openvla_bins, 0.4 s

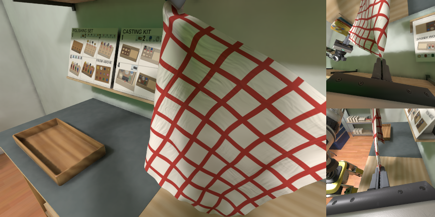R 265 58 199, -75 36 56, 33 -52 78, 2. L 16 -150 213, 74 35 57, -32 -56 76, 2. Base. Head 24 27. Camera 1300, 0 -89 -46

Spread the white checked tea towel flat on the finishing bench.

138 117 115 141 158 123 0 120 143 139 124 124 128 0 128 128 128 128 128
